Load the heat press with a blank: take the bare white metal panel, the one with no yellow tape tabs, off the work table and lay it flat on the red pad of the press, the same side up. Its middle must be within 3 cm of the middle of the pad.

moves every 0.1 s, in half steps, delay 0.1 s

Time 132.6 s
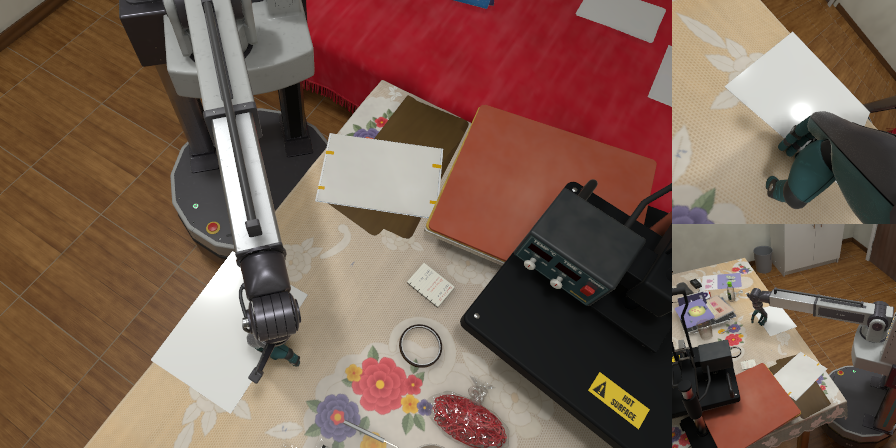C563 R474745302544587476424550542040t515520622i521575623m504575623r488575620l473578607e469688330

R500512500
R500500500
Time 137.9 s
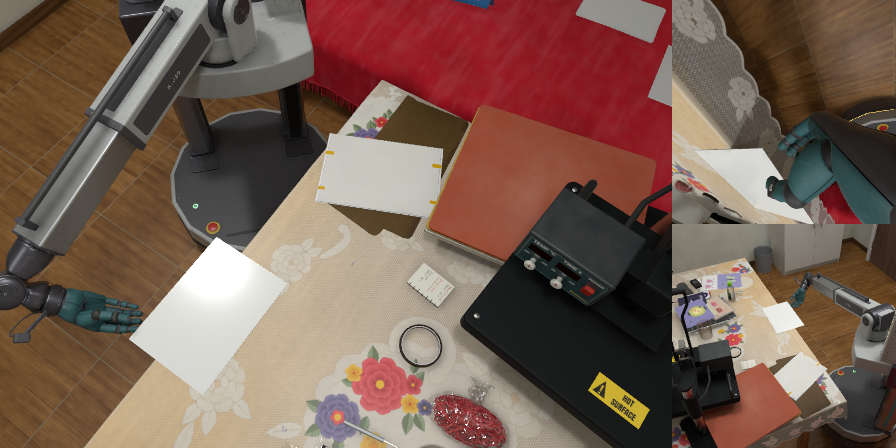C563 R391752320600500491500600500040t515520622i521575623m504576623r488575620l473578607e354719350

R512500498t500501500i500498500m500499500r500497500l500493501
R524500500t500505500i500495500m500495500r500494500l500490501
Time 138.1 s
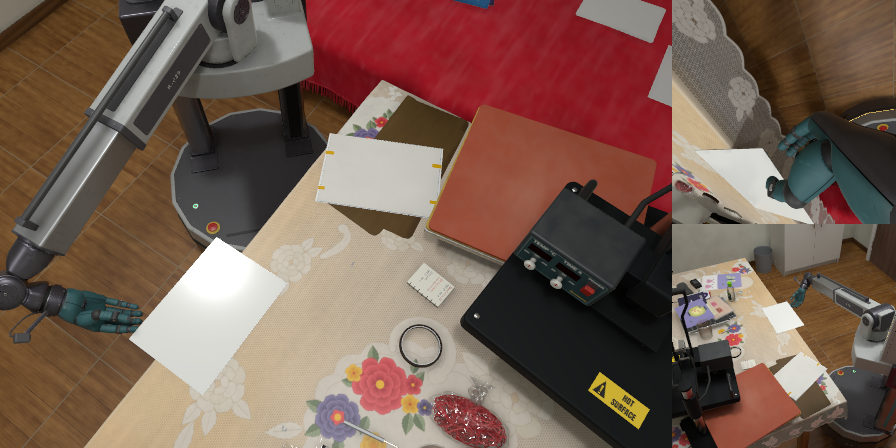C563 R392752320600500491500600500040t515520622i521575623m504576623r488575620l473577607e354719350

R536500500i500495500r500494500
R544500501t500505500i500494500m500495500r500494500l500498500
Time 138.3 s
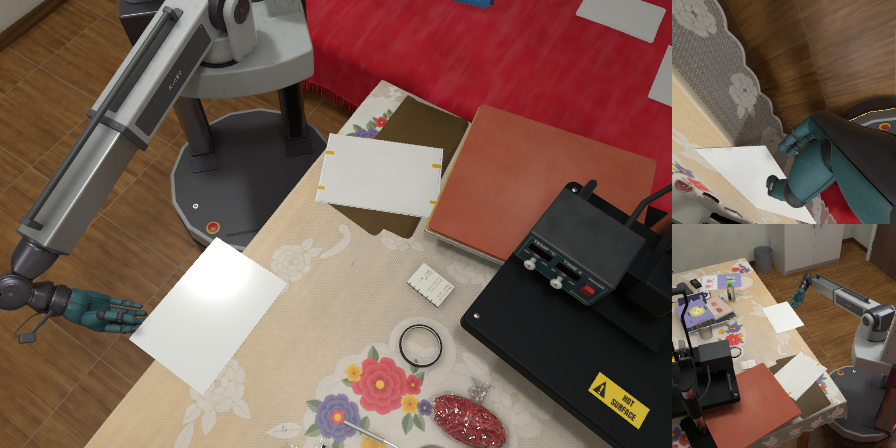C563 R395752321600500491500600500035t515522622i521572623m504573623r488571620l473570608e357719350

R544502499t500504500i500494500m500495500r500494500l500500499
R538502498t500504500i500494500m500495500r500494500
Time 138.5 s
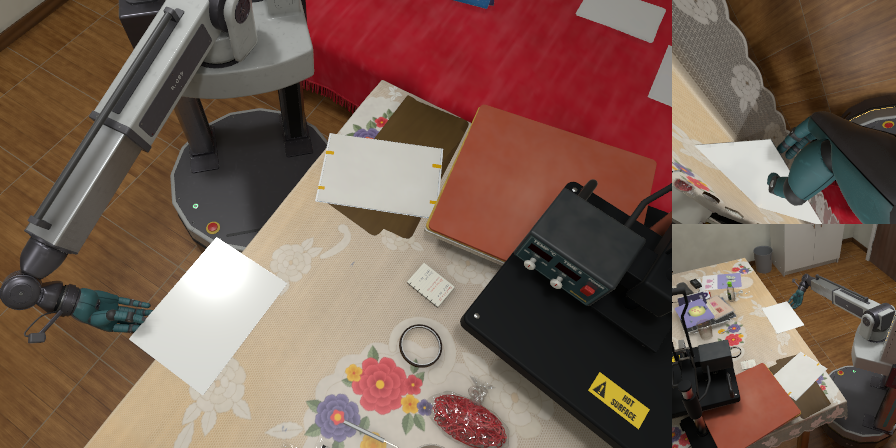C563 R400752321600500491500600500029t515525622i521569623m504570623r488568620l473569608e361719350

R528500500t500505500i500494500m500495500r500494500l500497500
R520500500t500505500i500494499m500495500r500494500l500494500
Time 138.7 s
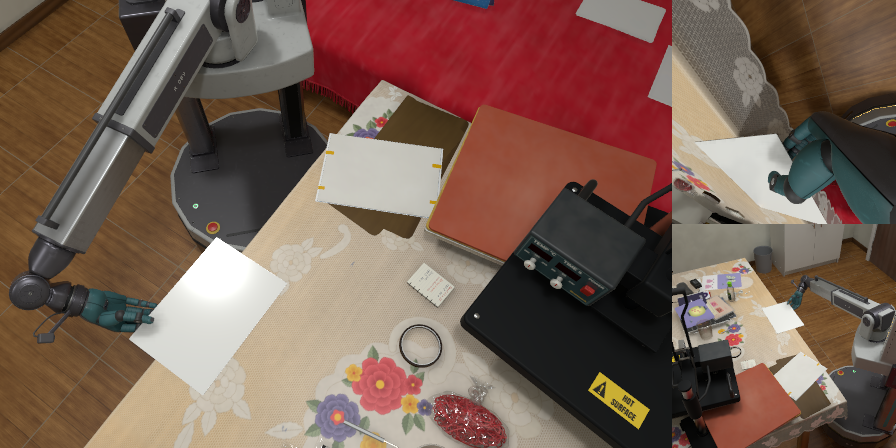C563 R403752320600500491500600500023t515527622i521565623m504567623r488564620l473569607e364719350

Rt500505500i500495499m500495500r500494500
Rt500505500i500496499m500495500r500494500l500496500
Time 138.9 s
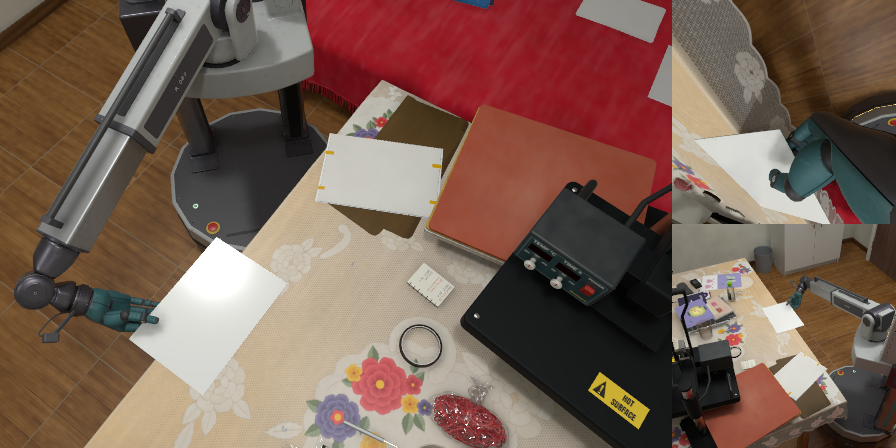C563 R405752321600500491500600500017t515531622i521561622m504563623r488560620l473565608e366719351

Rt499505500i500499500m500495500r500494500l500497500
Rt499505500m500495500r500498499
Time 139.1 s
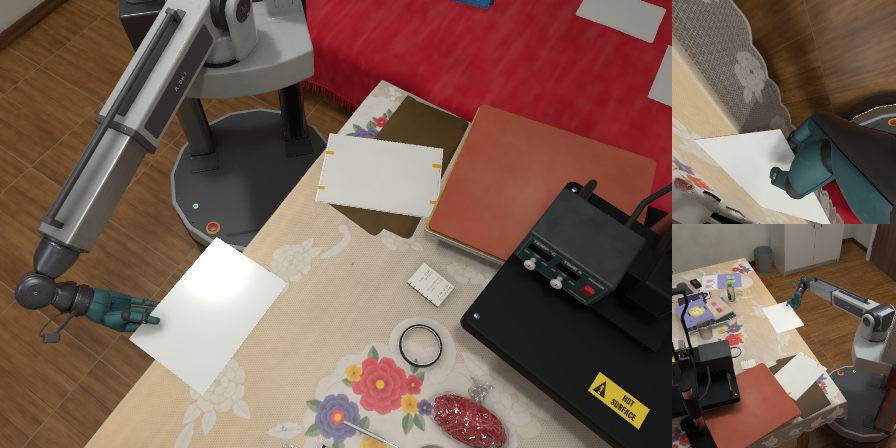C563 R405752321600500491500600500011t516534622i521559622m504560623r487557620l473563608e367719351

R502500500t500505500m500495500l500497500
Rt500505500i500498500m500495500l500497500
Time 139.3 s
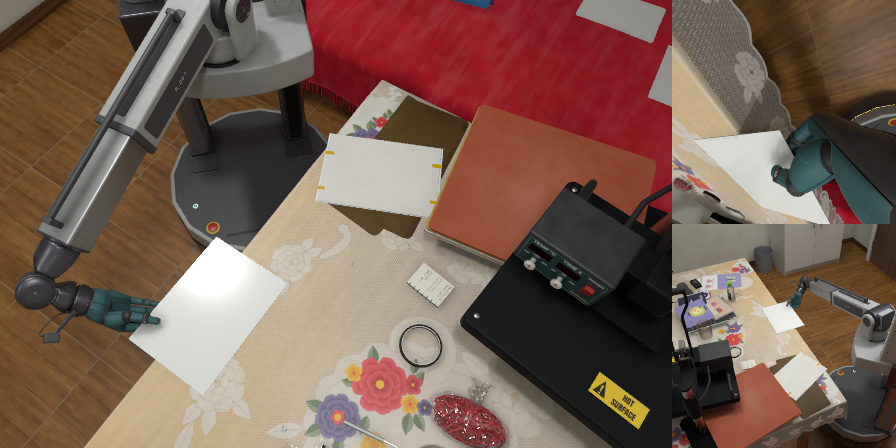C563 R405752321600500491500600500007t515537622i521559622m504557623r487556620l472561608e366719351

Rt500505500i500496499m501500500l500497500
Rt500505500i500495499m500501500l500497500
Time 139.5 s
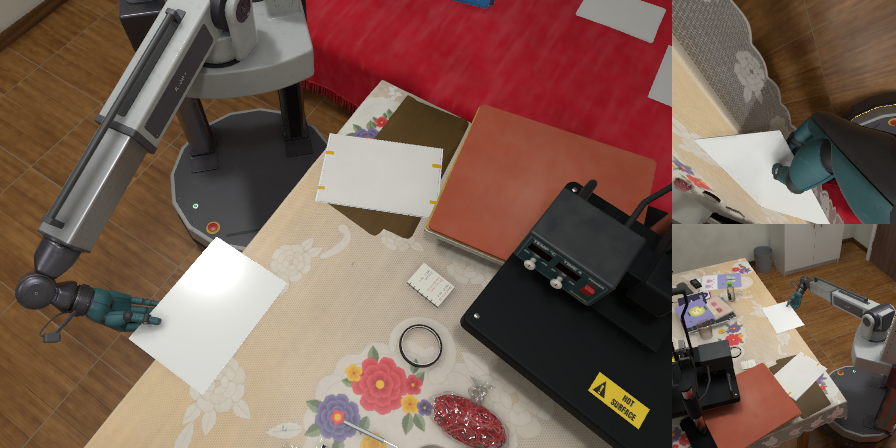C563 R405752321600500491500600500002t515540622i521558622m504555623r488556619l472559608e367719351

Ri500496499l500497500
R500498498t500501499i500501500m500499499l500496499
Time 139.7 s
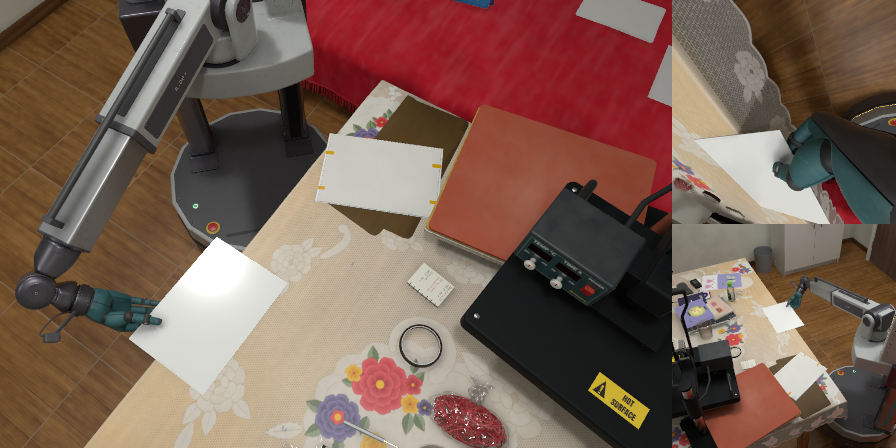C563 R405752321600500491500600500000t515542623i521556621m504557623r487556619l472557608e367719351

R500492498500500498500t502517491i499492497m500494497r500498499l500496499
R500486498498500494500t505532479i498482493m501489495r501496498
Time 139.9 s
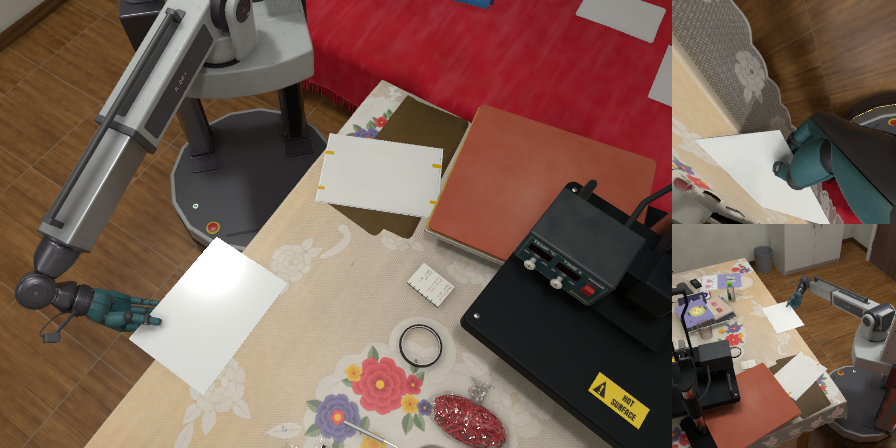C563 R405752321600500491500600500000t515542623i521556621m504557623r487556619l472555607e367719351

R500476500496500490500t508540470i498475489m501485493r501494498
R500468500496500486500r501494498
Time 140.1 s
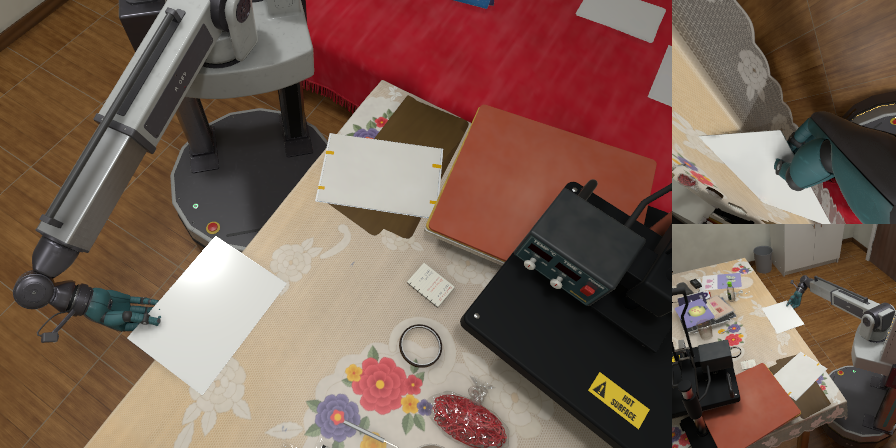C563 R405750320600498491502600499000t515545621i519556621m504556623r488556619l472553607e366718351

R502460498494500482500t507538472i502475489
R504454496494500480500t506539471i499476489m500487493
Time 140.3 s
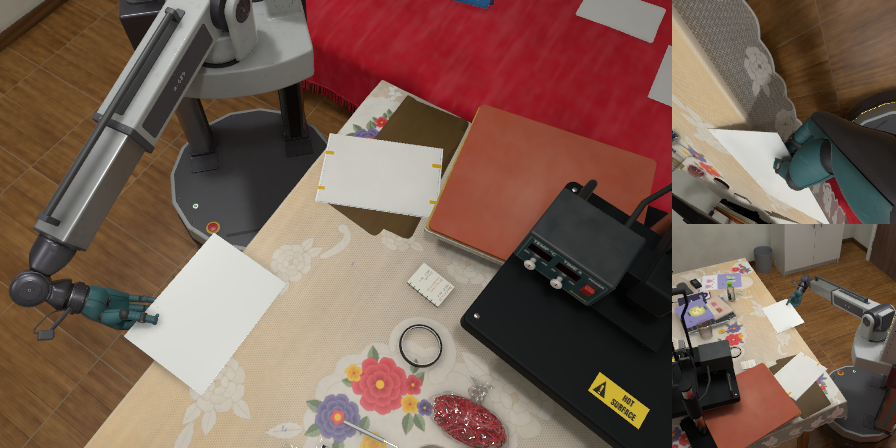C563 R405746321599491491508600497000t516545621i521555621m505554622r488553618l472553607e365718351

R508450494494500480500t506539470i499477489r500498499
R512452490496500480500
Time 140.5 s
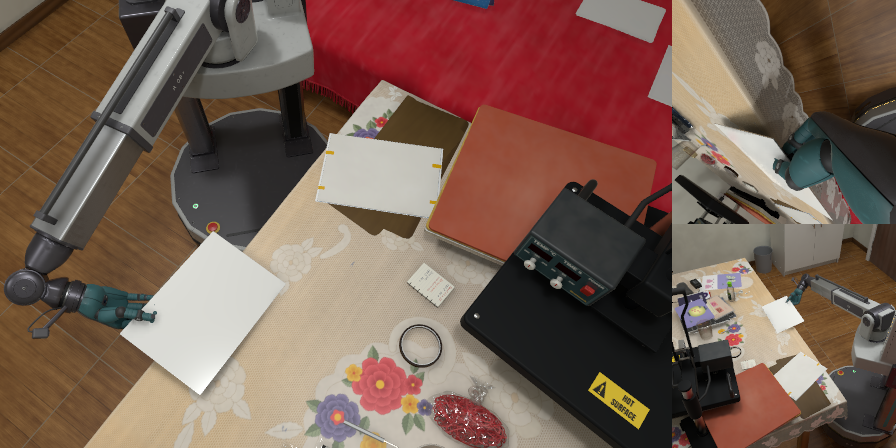C563 R406742320599486492514599495000t516544621i520554621m504554622r488553618l472553607e364716351

R514462490496500484500
R510474494498500488500
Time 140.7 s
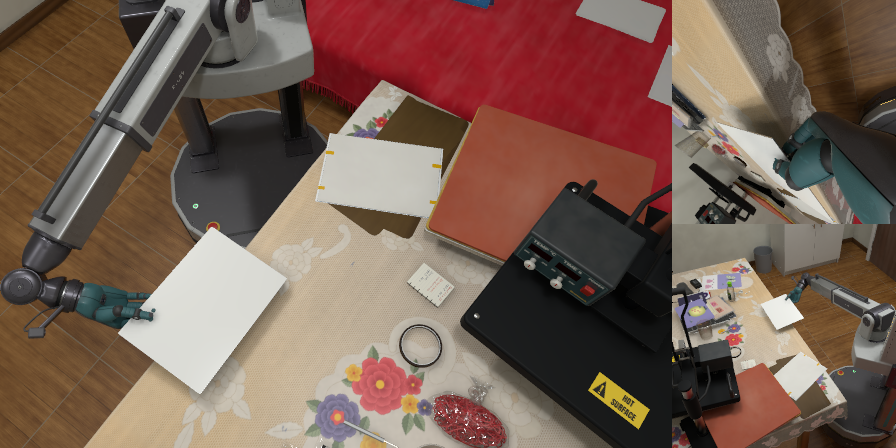C563 R407735319597478492522597493000t516544621i520555621m502554622r488552618l472553607e364715351

R506486496
hold
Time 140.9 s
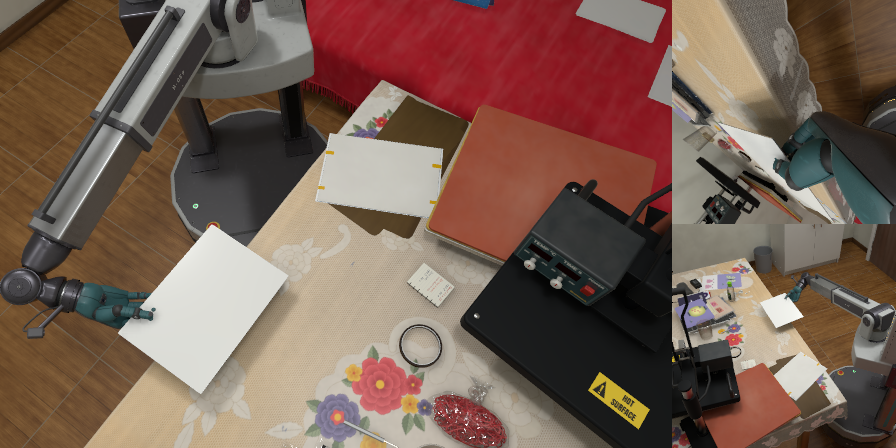C563 R408733319596475492525597493000t516544621i520555621m502554622r488552618l472553607e365714351

hold
R500500500500502498500
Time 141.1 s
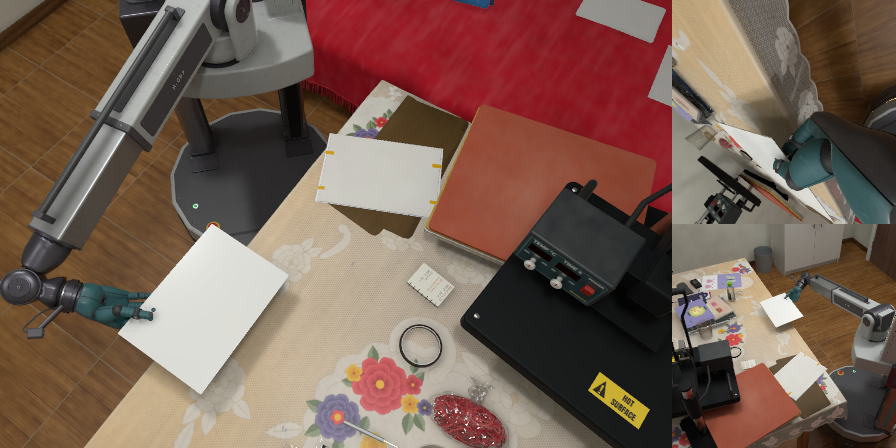C563 R408732319596475492525597493000t516544621i520555621m502554622r488552618l472553607e365714350

hold
R500500500500500498500
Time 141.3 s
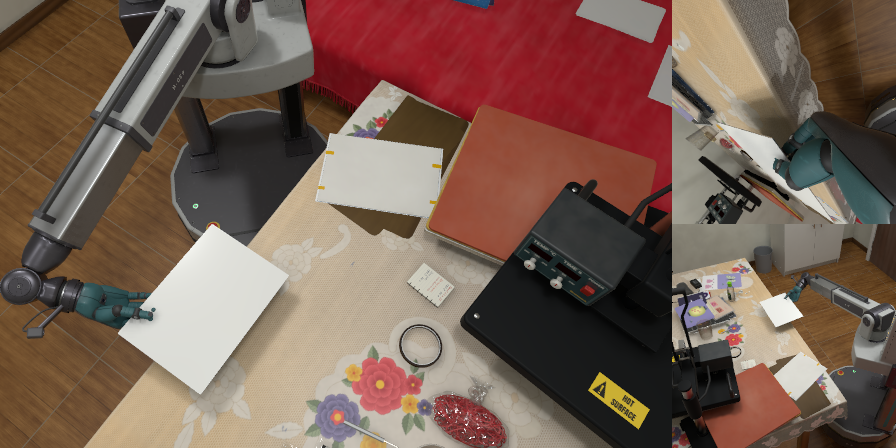C563 R408732319596474491525597492000t516544621i520555621m502554622r488552618l472553607e365714351

R504498500t505539471r500499500
R520492506
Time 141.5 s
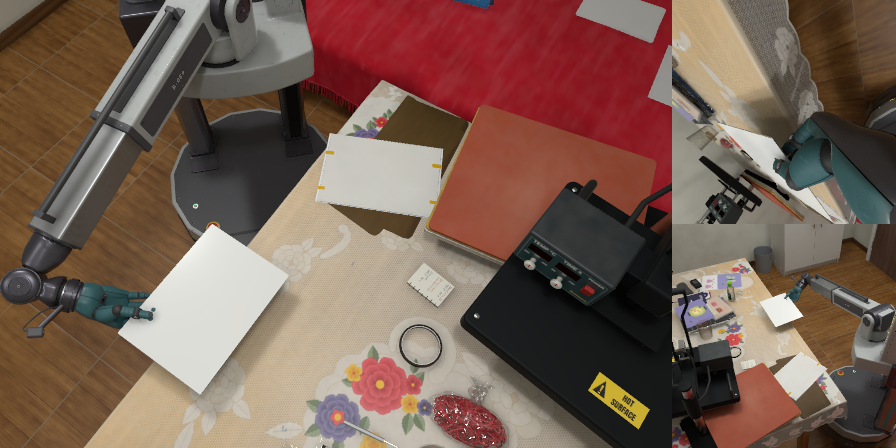C563 R408732319596474492525596492000t516544621i520555621m502554622r488552618l472553607e365714351

R540484515
R566474523502498498500
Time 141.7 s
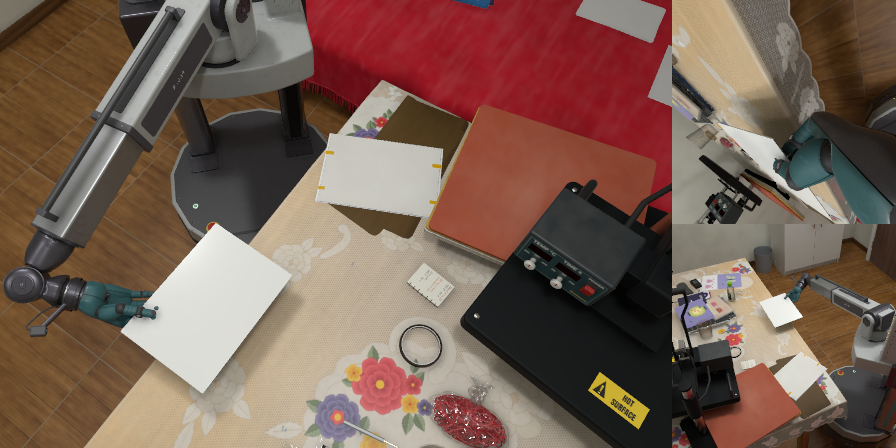C563 R411731320596474492525596492000t516544621i520555621m502554622r488553618l472553607e366714351

R584466531502496500500
R594462535500496500500
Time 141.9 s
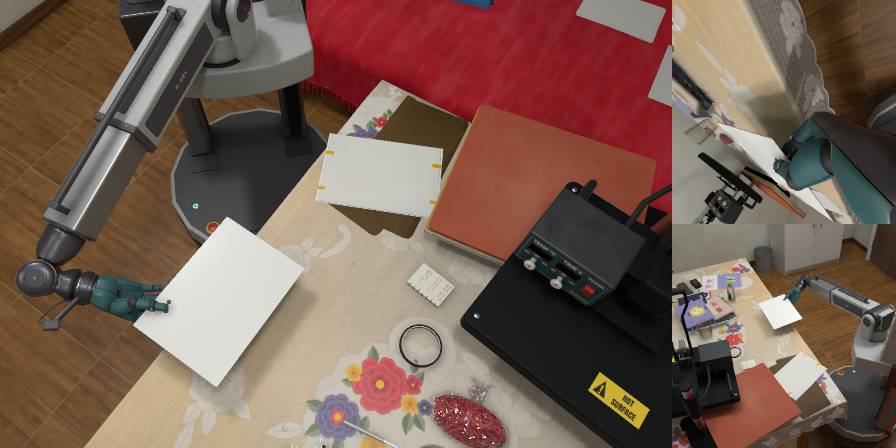C563 R419728322596474492525596493000t516544621i520555621m502554622r488553618l472553607e372712354

R594464535500496500500
R594468535
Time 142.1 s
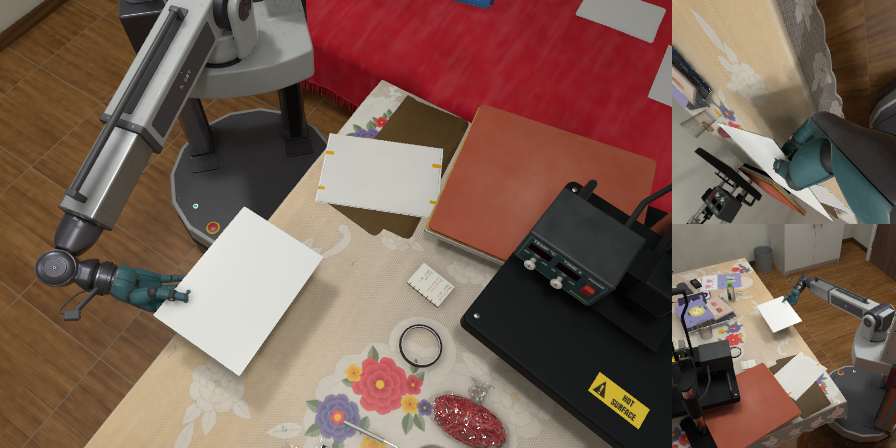C563 R429724326597475494525597493000t516544621i520555621m502554622r488553618l472553607e381708357

R594470533502496500500
R596474535502494500500
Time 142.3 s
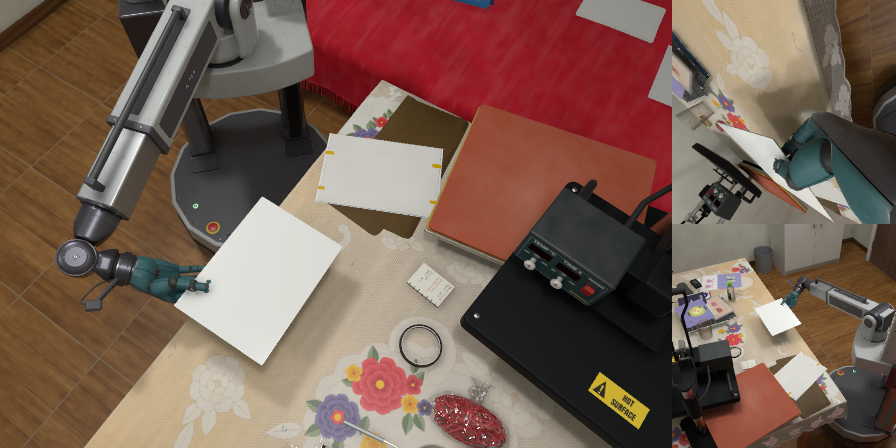C563 R436722329597475494524597493000t516544621i520555621m502554622r488553618l472553607e389704361

R596476535t504539471i499476488r500498499
R596480535500496498500
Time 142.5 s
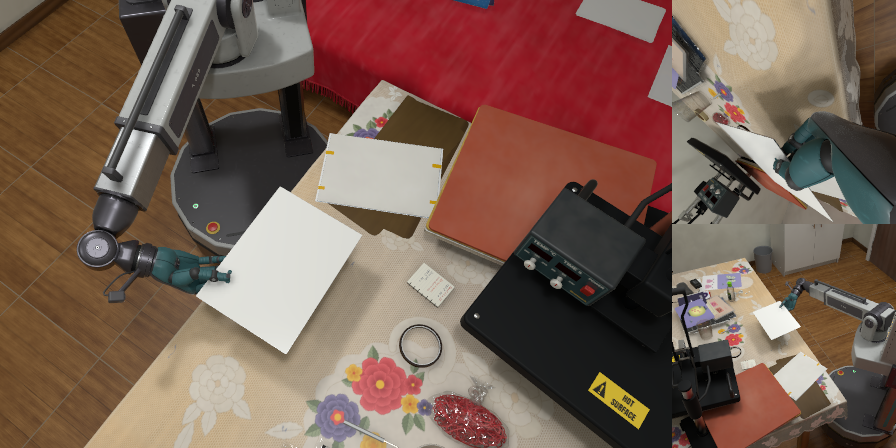C563 R449718334597476496524597495000t516544621i520555621m502554622r488553618l472553607e398701364

R598484535500494498500
R598488535502494500500
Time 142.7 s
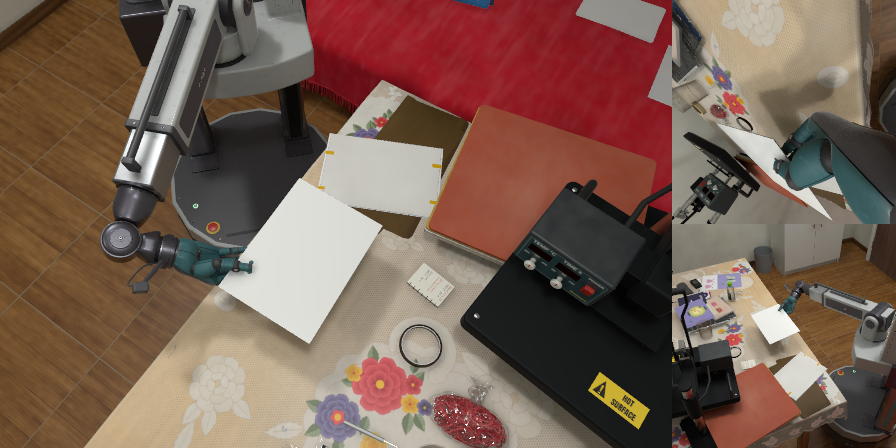C563 R457717337597476497524597495000t516544621i521554621m502554622r488553618l472553607e407699368

R598492535502496500500
R596496535500496500500
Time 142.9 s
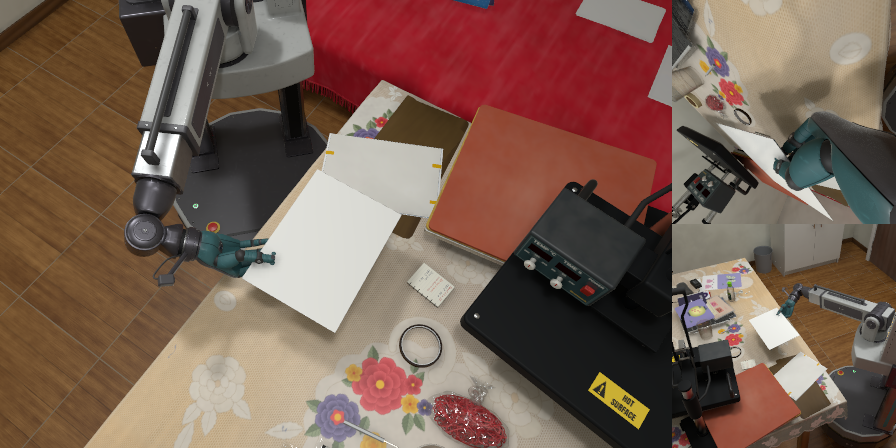C563 R470715342597476499524597496000t516544621i521554621m502554622r488553618l472553607e416698371

R596500537500494500500
R598502537502492500500
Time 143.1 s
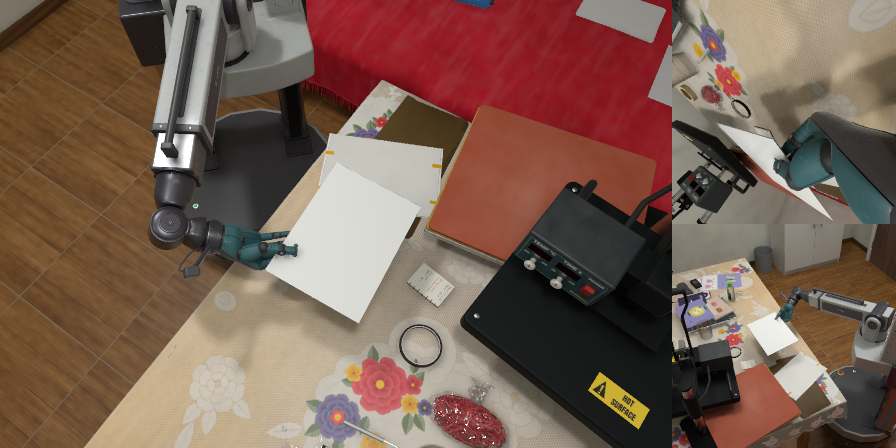C563 R478715345597476501524597496000t516544621i521554621m502554622r488553618l472553607e424697374

R598502537502492500500
R596500535500494500500
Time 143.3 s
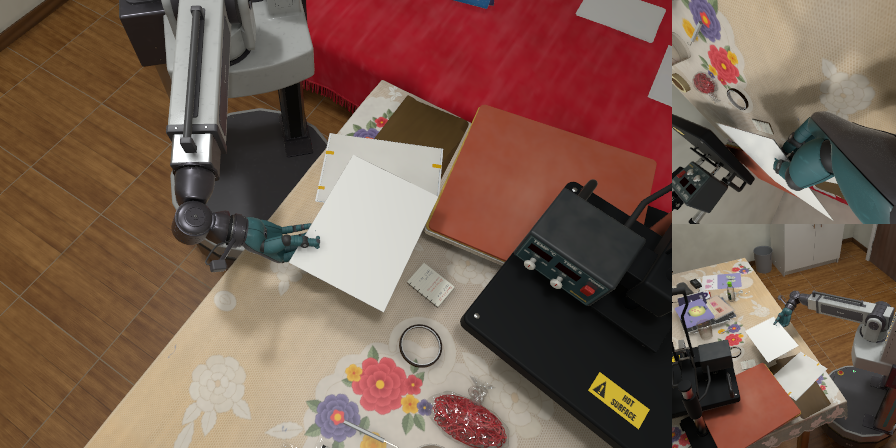C563 R491715350597477504523597497000t516544621i521554621m502554622r488553618l472553607e433697377

R596502537500494500500
R598502537502492500500t503539471m503487493
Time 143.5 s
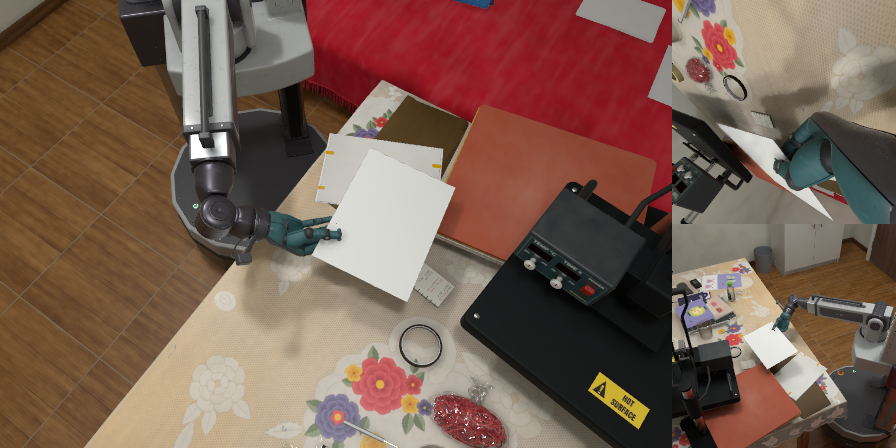C563 R499715353597477505523597497000t516544621i521554621m502554622r488553618l472553607e441697380

R598502535502492500500
R598502533502494502500
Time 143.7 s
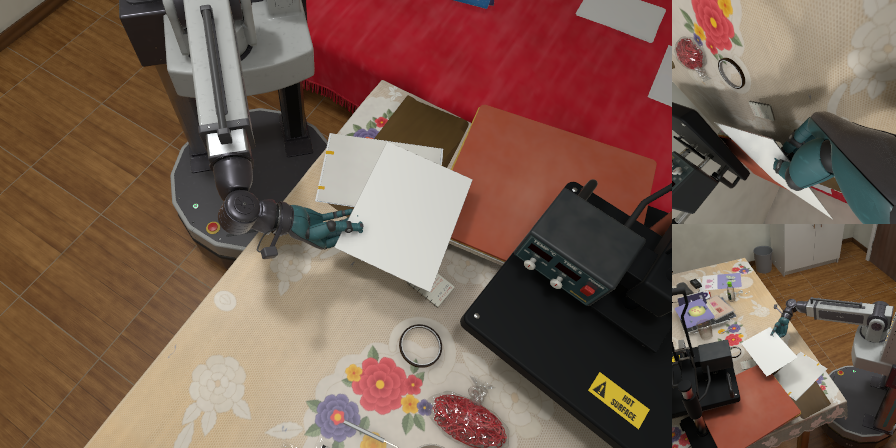C563 R512716359597478509523597498000t516544621i521554621m506554622r487553618l472553607e450697382

R598504533502494502500i498477489m497489495
R598504533
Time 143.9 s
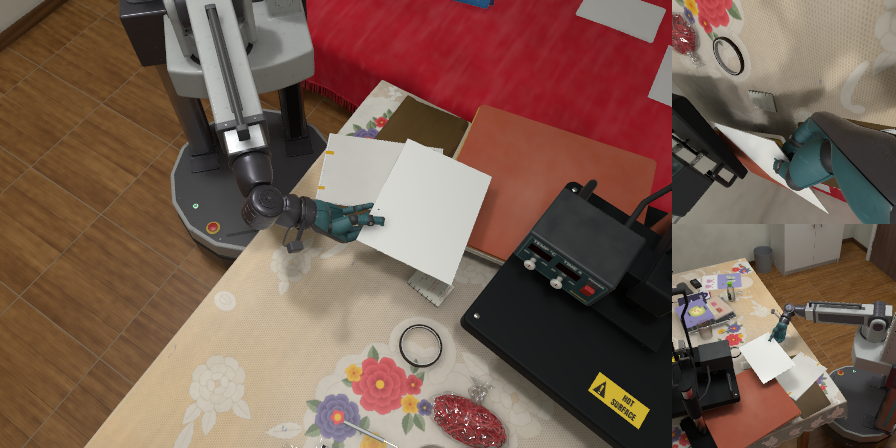C563 R523716363597479511521598499000t516544621i521554621m508554622r487553618l472553607e458697384

R598504531502496502500
R598504529504496504500t503538472m501487493
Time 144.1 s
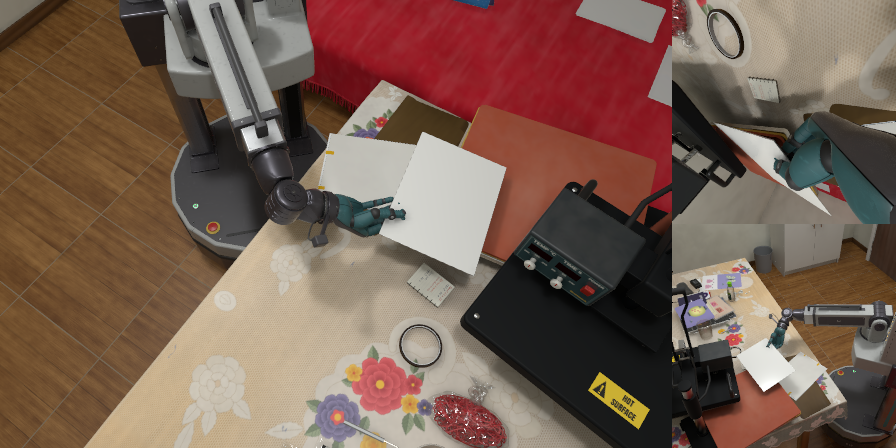C563 R534716366597479512521598500000t515544621i521555621m504555623r487553618l472553607e467697386

R598506527504498504500
R600510525506500508500
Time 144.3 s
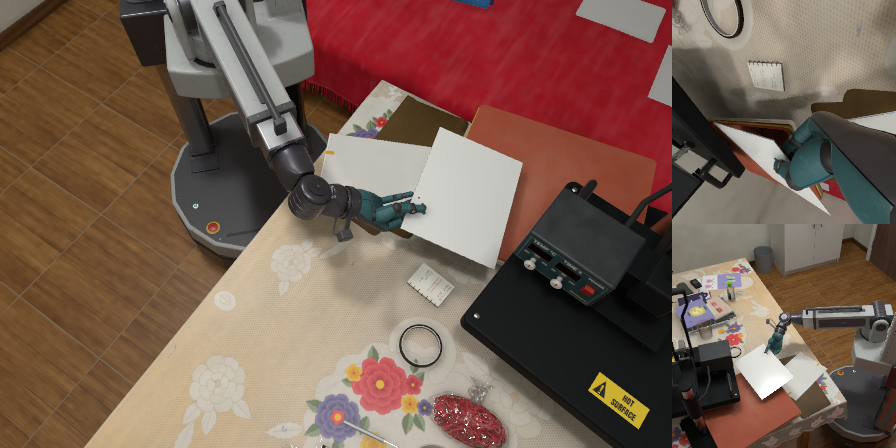C563 R544717370597481513519598501000t516544621i521554621m505555623r487553618l472553607e476697388

R600510519508500510500
R588506511510500514500
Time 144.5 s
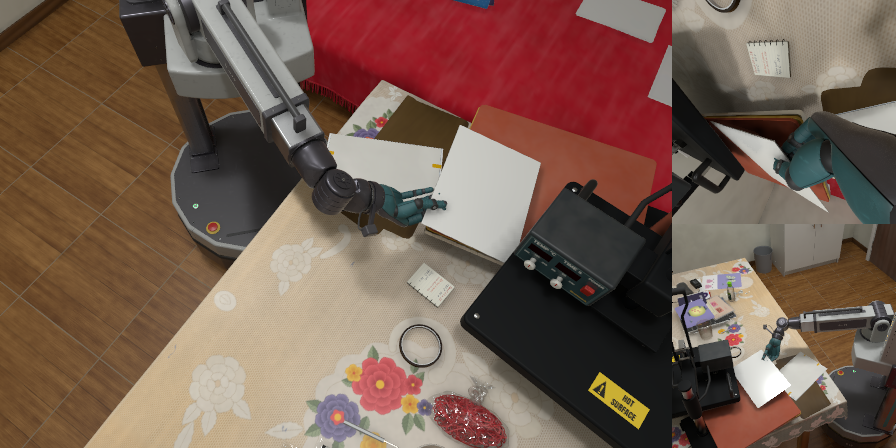C563 R555718373598484513516599503000t516544621i522554621m507555622r487554618l472553607e485696390

R576502505510498516500
R570500503510498520500
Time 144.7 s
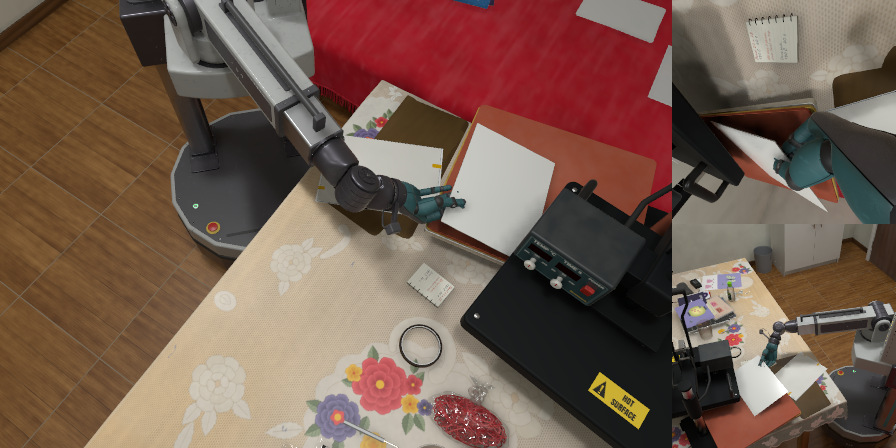C563 R564719374599489513510599507000t516544621i522554621m507555622r487554618l472553607e495695390

R566500503508498522500
R558504505506498522500
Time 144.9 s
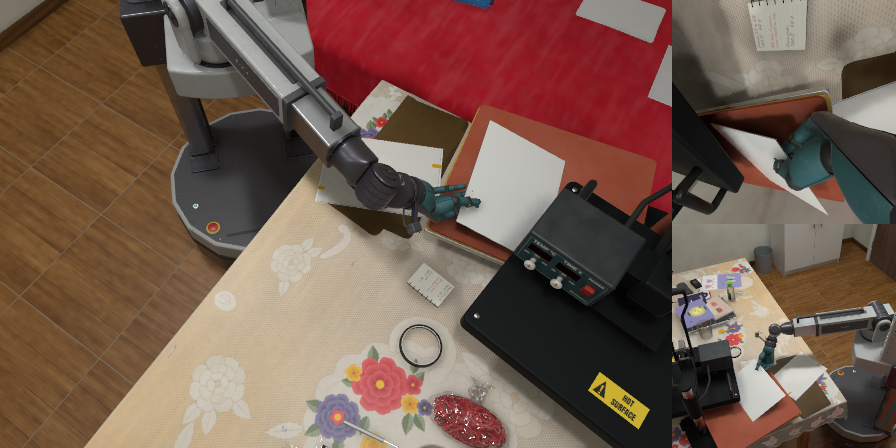C563 R570719374599494513504599509000t516544621i522554621m507555622r487554618l472553607e503693388

R546508509502498520500
R532510510500498516500
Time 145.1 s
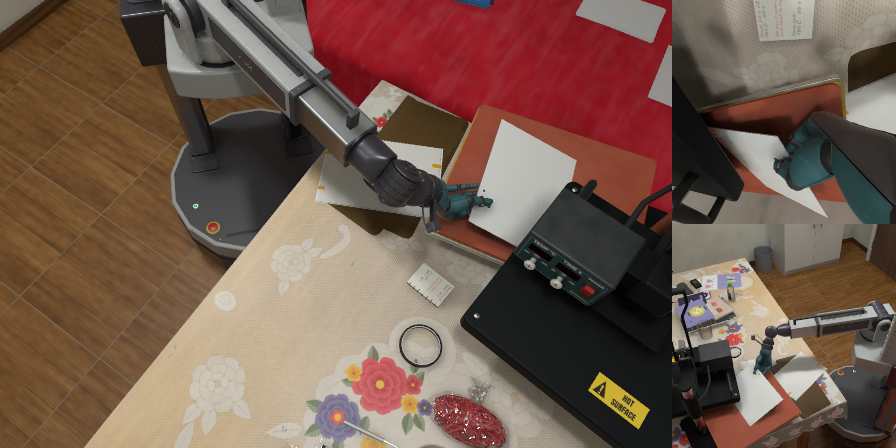C563 R578720375599504514494599511000t516544621i522554621m507555622r487554619l472553607e511690387

R520508508498498510500
R510504504498498506500
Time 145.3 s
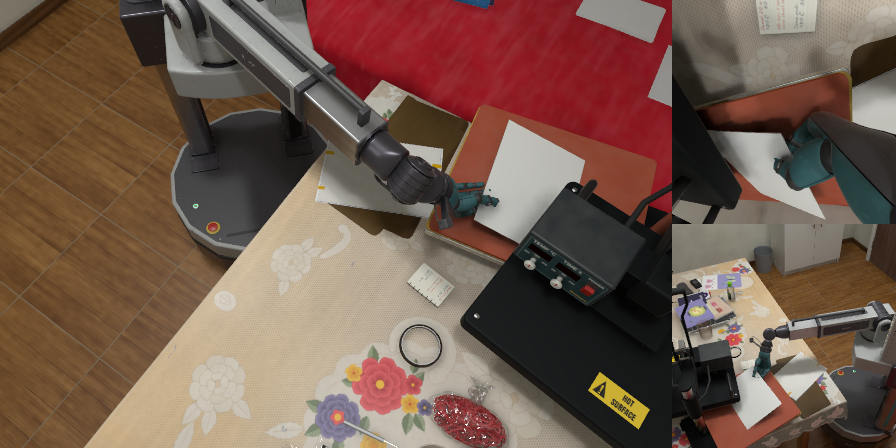C563 R581721376598510515489599511000t516545621i522554621m507555622r487555619l472553607e516688388

Rr501494498
hold
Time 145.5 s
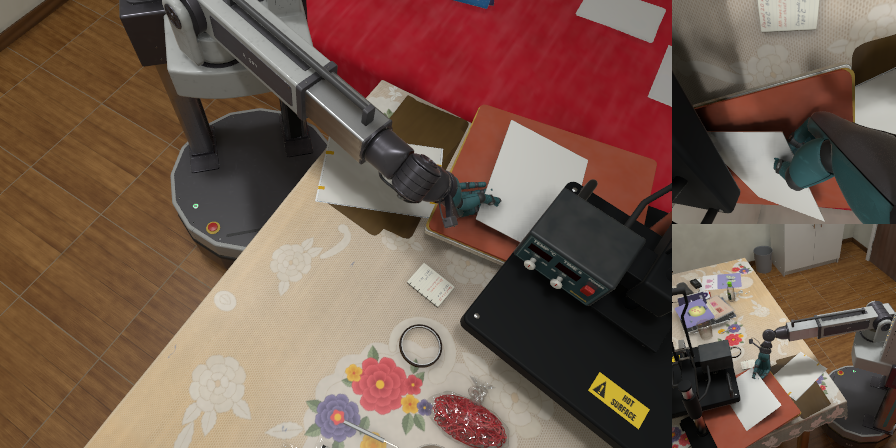C563 R582722377598512515487599510000t516545621i522554621m507555622r487555619l472553607e518688388

R500498498502500500500
hold
hold
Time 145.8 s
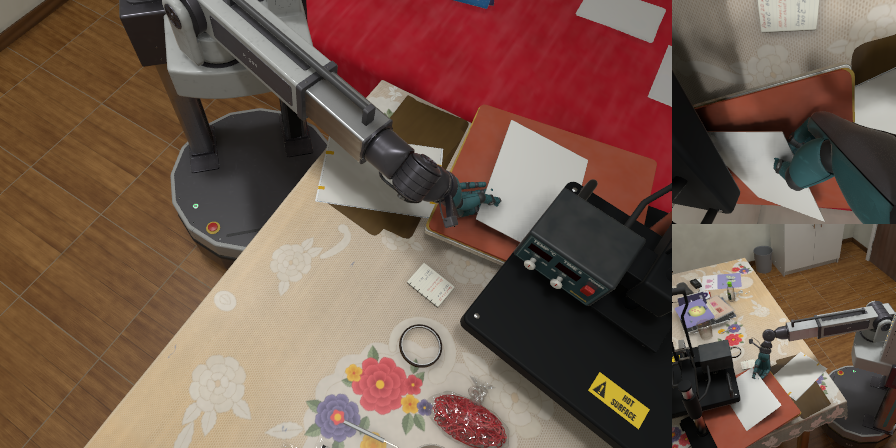C563 R582722377598512515487599510000t516545621i522554621m507555622r487555619l472553607e518688388

R498500500
hold
R496500500
Rt503537473r501493497
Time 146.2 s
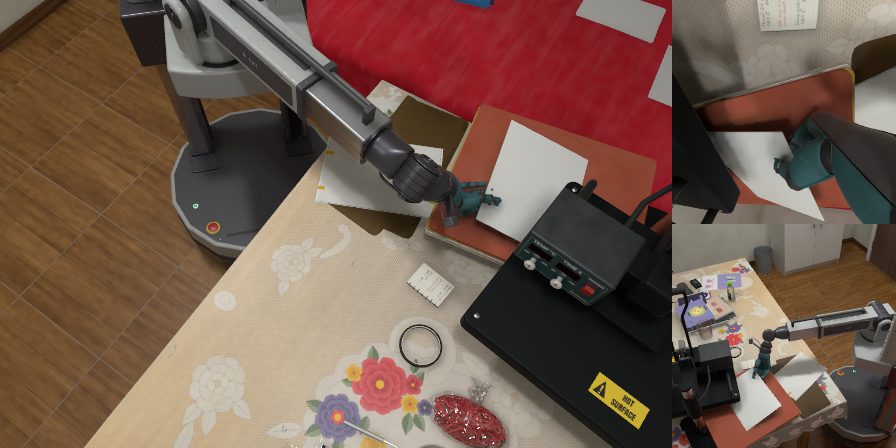C563 R582722377598512515487599510000t516545621i522554621m507555622r487555619l472553607e518688388

hold
hold
